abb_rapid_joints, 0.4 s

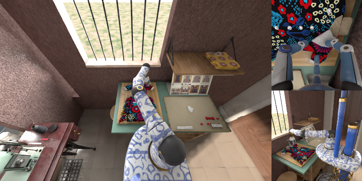R joints -29 91 -81 49 85 83 10, 686 60 73, 0 0 -100, 87 -49 0, 54, tips 0 -35 147, 30 17 146, -30 17 147. Torso joints 593. Base. Head 0 52. Camera 16 151 831, 62 0 -78, 0 -100 0
MoveAbsJ [-29.2,90.8,-80.7,49.2,84.7,82.6,9.8], vmax, fine, tool0;
g_MoveTo 54.0;
Set_thumb [0.0,-35.2,146.8];
Set_index [30.5,17.4,146.5];
Set_middle [-30.0,17.5,146.5];
Set_torso [593.0];
Set_base [0.0,0.0,0.0];
Set_head [0.1,51.6];

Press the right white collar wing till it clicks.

MoveAbsJ [-28.2,92.4,-79.6,47.3,84.8,81.0,10.7], vmax, fine, tool0;
g_MoveTo 53.9;
Set_index [30.0,17.4,146.4];
Set_middle [-29.8,18.2,146.5];
Set_head [0.2,51.6];
